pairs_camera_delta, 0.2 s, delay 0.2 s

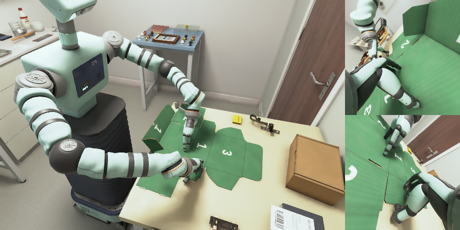R 83 232 783, 13 76 64, 74 -51 45, 32, tips 11 8 91, 13 68 91, 5 37 63. L 63 120 905, -1 78 63, 18 -62 77, 62, tips 12 12 102, 13 -89 104, 5 -37 63. Base. Camera 677, 1 -77 -63

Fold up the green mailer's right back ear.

R: position x=+3 y=-13 z=-5 rotation rx=+0.3 ry=+0.1 rz=+0.0 grip=-3 thumb thumb_x=+3 thumb_y=+3 thumb_z=-1 index index_x=+0 index_y=+0 index_z=+0 middle middle_x=+0 middle_y=+0 middle_z=+0 | L: position x=+0 y=+11 z=+11 rotation rx=+0.5 ry=-0.1 rz=+0.1 grip=-15 thumb thumb_x=+1 thumb_y=-10 thumb_z=+2 index index_x=+1 index_y=+14 index_z=+3 middle middle_x=+0 middle_y=+0 middle_z=+0 | base forward=+0 left=+0 turn_left=+0.0
